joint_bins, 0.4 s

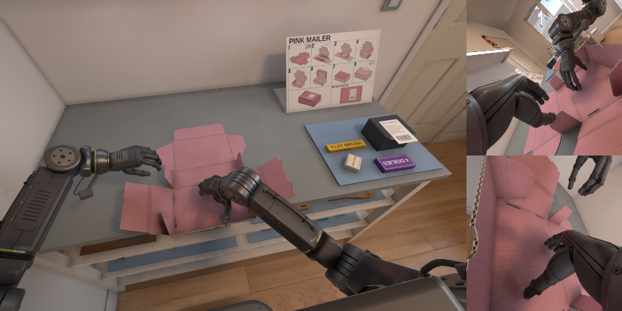R joints 14 16 -39 109 19 -71 -7, 451 -23 21, 10 -9 -99, 66 75 0, 81, tips 13 -10 103, 18 89 104, 3 89 105, -11 90 102, -23 88 86. L joints 29 35 -24 86 99 -69 -75, 527 142 118, 17 -44 -88, -7 89 -46, 26, tips 13 -21 105, 17 -59 106, 3 -59 106, -10 -59 102, -23 -61 92. Torso joints 757. Base. Head -11 50. Camera 129 -14 622, 62 -13 -77, -20 -98 0

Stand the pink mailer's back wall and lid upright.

126 128 127 124 127 134 127 253 128 128 128 128 128 128 128 128 128 128 128 128 128 128 128 168 117 82 77 137 126 109 81 128 128 128 128 128 128 128 128 128 128 128 128 128 128 128 128 128 128 128 128 128
